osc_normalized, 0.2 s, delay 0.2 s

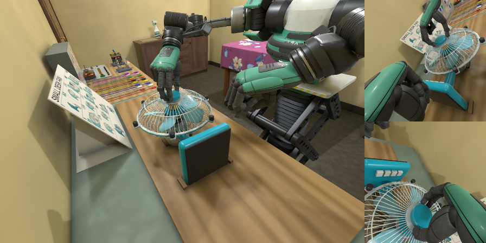R 568 -82 1023, 8 6 -100, 77 63 9, 49, tips 16 13 124, 24 77 126, 6 77 126, -10 43 56, -22 42 51. L 508 140 1035, 16 -20 -97, -63 74 -26, 0, tips 21 -44 81, 18 -48 125, 6 -44 75, -10 -40 66, -22 -39 60. Base. Camera 762 363 1246, -36 -74 -57, -86 49 -9

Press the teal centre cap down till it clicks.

[-0.015, -0.051, 0.102, 0.013, -0.015, 0.014, -0.29, 0.000, 0.000, 0.000, 0.000, 0.008, 0.000, 0.000, 0.000, 0.000, 0.000, -0.005, 0.018, 0.002, -0.005, 0.014, 0.042, -0.157, 0.013, -0.055, -0.031, 0.000, 1.00, 0.000, 0.000, 0.000, 0.000, 0.000, 0.000, 0.000, 0.000, 0.000, 0.000, 0.000, 0.000, 0.000, 0.000, 0.000, 0.000, 0.000, 0.000]
